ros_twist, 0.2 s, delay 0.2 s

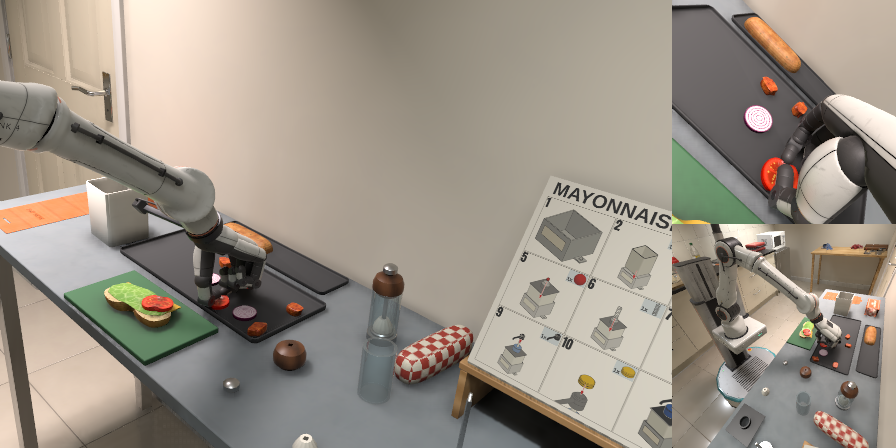R 646 216 0, -6 -3 -100, 92 38 -7, 0, tips 25 56 149, 27 80 152, 9 61 96, -14 57 87, -30 57 78. Base. Camera 176 -710 632, 57 72 -40, 80 -59 8

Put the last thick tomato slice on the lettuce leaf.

twist: {linear: {x: 0.008, y: 0.006, z: 0.007}, angular: {x: 0.01, y: -0.03, z: 0.00}}
gripper: {position: 0.000}
thumb: {thumb_x: -0.003, thumb_y: -0.016, thumb_z: 0.011}
index: {index_x: -0.004, index_y: 0.020, index_z: 0.010}
middle: {middle_x: 0.000, middle_y: 0.000, middle_z: 0.000}
ring: {ring_x: 0.000, ring_y: 0.000, ring_z: 0.000}
little: {little_x: 0.000, little_y: 0.000, little_z: 0.000}
cmd_vel: {linear: {x: 0.000, y: 0.000}, angular: {z: 0.00}}
